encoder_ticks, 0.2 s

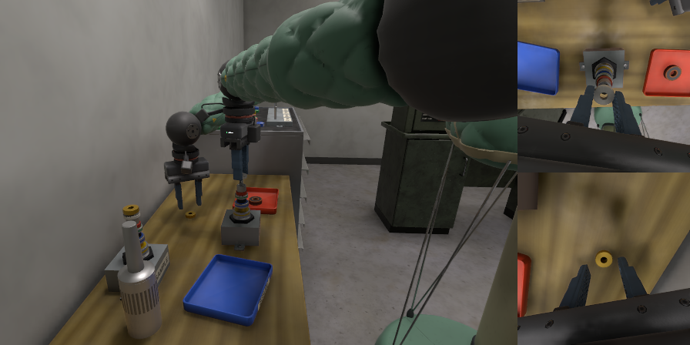R joints 83 -9 -108 55 -87 72 -72, 839 302 47, 0 0 -100, 69 73 0, 41. L joints 79 65 -89 118 82 -84 56, 665 343 173, -1 0 -100, 4 -100 0, 28. Torso joints 745. Camera 402 959 414, 31 -89 -34, -94 -34 1
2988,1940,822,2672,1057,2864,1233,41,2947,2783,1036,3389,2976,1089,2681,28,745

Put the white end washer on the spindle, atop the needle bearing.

2987,1940,822,2671,1057,2864,1232,41,2942,2780,1034,3386,2970,1093,2682,0,745
